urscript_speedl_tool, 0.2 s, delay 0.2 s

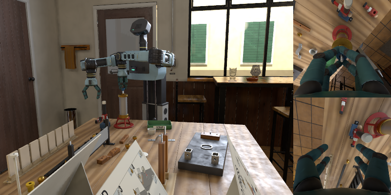R -384 280 1565, 0 100 0, 100 0 4, 66, tips 19 -41 131, 19 41 131, -19 41 131, -19 -41 131. L -174 226 1625, 0 100 0, -34 0 94, 0, tips 20 -2 130, 19 -8 132, -19 -2 130, -19 5 131. Base. Camera 514, 0 18 98, 100 1 0

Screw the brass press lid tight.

speedl(in_tool([0.000, 0.000, 0.000, 0.00, 0.00, 0.00]), a=5) # right
rq_move(105) # right
set_thumb([0.000, 0.000, 0.000]) # right
set_index([0.000, 0.000, 0.000]) # right
set_middle([0.000, 0.000, 0.000]) # right
set_ring([0.000, 0.000, 0.000]) # right
speedl(in_tool([0.000, 0.000, 0.000, 0.00, 0.00, 0.00]), a=5) # left
rq_move(254) # left
set_thumb([0.000, 0.000, 0.000]) # left
set_index([0.000, 0.000, 0.000]) # left
set_middle([0.000, 0.000, 0.000]) # left
set_ring([0.000, 0.000, 0.000]) # left
set_base([0.000, 0.000, 0.00])
